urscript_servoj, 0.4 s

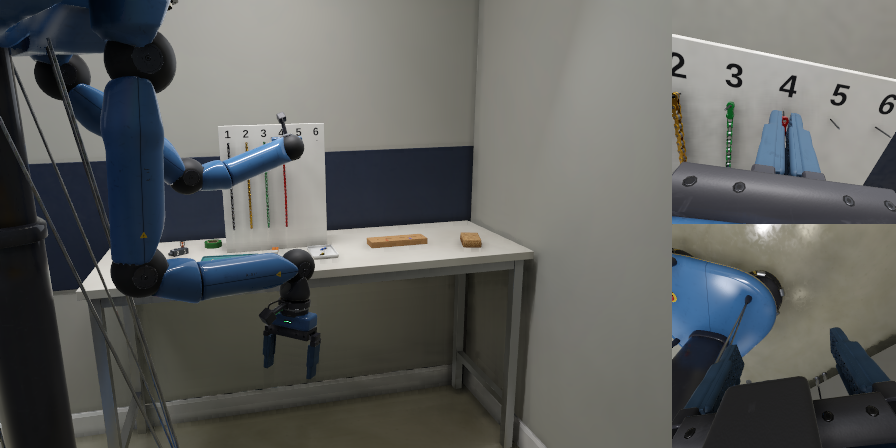R joints 12 -12 99 -2 -96 -36, 318 -274 727, -15 -1 -99, 40 -91 -5, 94. L joints -11 40 67 -84 -71 -108, 759 296 1161, 52 86 0, 86 -52 0, 8. Torso joints 697. Base. Camera -299 -1099 1283, 66 71 -23, 73 -68 -2
servoj([0.2041, -0.2086, 1.7361, -0.0390, -1.6722, -0.6220]) # right
rq_move(0) # right
servoj([-0.1947, 0.6943, 1.1710, -1.4619, -1.2409, -1.8800]) # left
rq_move(235) # left
set_torso([0.697])
set_base([0.000, 0.000, 0.0000])

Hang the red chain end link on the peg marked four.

servoj([-0.1868, 0.7016, 1.1552, -1.4623, -1.2325, -1.8720]) # left
rq_move(255) # left
set_base([0.000, 0.000, 0.0001])
